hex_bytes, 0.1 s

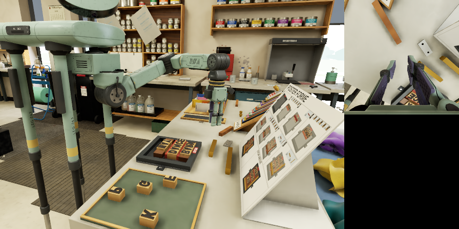R 185 288 871, -1 100 -1, 34 -1 -94, 29. Base. Camera 365, 0 29 96, 100 -2 0

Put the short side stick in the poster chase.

8C47FE8327E880C662C12800800800
